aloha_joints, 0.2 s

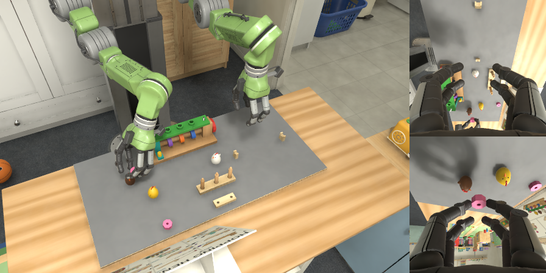R joints -15 -7 56 51 8 -115 26, 558 -200 106, 22 -46 -86, 92 40 2, 24, tips 18 -17 146, 18 22 147, -18 15 146, -18 -15 146. L joints -3 9 67 36 58 -146 -119, 579 171 209, 0 0 -100, 100 -1 0, 52, tips 18 34 146, 18 -34 147, -18 -34 146, -18 34 147. Torso joints 767. Base. Camera 1131 -249 869, -59 30 -75, 43 90 2
[-0.053, 0.165, 1.164, 0.624, 1.018, -2.542, -2.080, 0.41, 0.018, 0.034, 0.146, 0.018, -0.034, 0.147, -0.018, -0.034, 0.146, -0.018, 0.034, 0.147, -0.262, -0.127, 0.985, 0.896, 0.140, -2.008, 0.460, 0.19, 0.018, -0.017, 0.146, 0.018, 0.022, 0.147, -0.018, 0.015, 0.146, -0.018, -0.015, 0.146, 0.767, 0.000, 0.000, 0.000]

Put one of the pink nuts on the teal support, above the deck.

[-0.053, 0.164, 1.163, 0.626, 1.017, -2.541, -2.081, 0.42, 0.018, 0.034, 0.146, 0.018, -0.034, 0.147, -0.018, -0.034, 0.146, -0.018, 0.035, 0.147, -0.370, -0.192, 1.108, 0.859, 0.264, -2.248, 0.805, 0.15, 0.018, -0.015, 0.146, 0.018, 0.019, 0.147, -0.018, 0.015, 0.146, -0.018, -0.015, 0.146, 0.767, 0.000, 0.000, 0.000]
